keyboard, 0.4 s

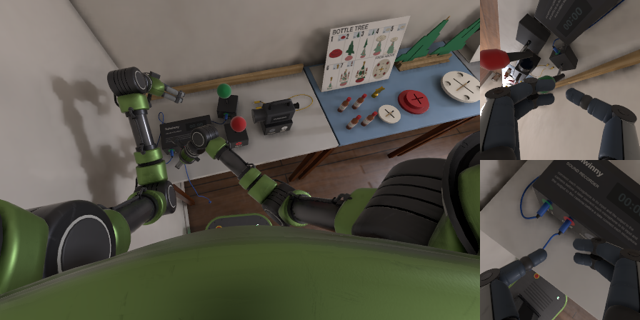R -237 800 343, -34 87 35, 56 -10 82, 35, tips 0 -27 129, 12 26 130, -12 26 131. L -236 618 520, 56 77 30, -68 23 69, 14, tips 0 17 129, 12 -15 131, -12 -14 131. Base. Camera 894, 0 93 37, 100 0 0

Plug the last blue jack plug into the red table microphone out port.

R> a4 f15 s10 k10 e12 l2
